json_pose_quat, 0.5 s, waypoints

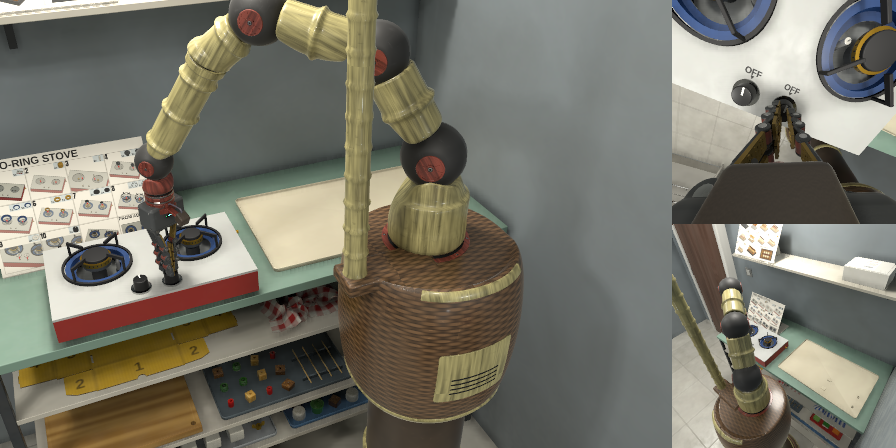R 380 480 128, 0 1 -100, 45 -89 0, 9. Base. Camera -943 639 1079, 76 -34 -55, -40 -92 1
{"arm": {"position": [0.380, 0.480, 0.128], "rotation": [0.003, -0.973, -0.230, -0.003], "gripper": 0.009}, "base": [0.000, 0.000, 0.000]}

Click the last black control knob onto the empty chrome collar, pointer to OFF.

{"arm": {"position": [0.380, 0.481, 0.127], "rotation": [-0.002, -0.973, -0.231, 0.002], "gripper": 0.010}}
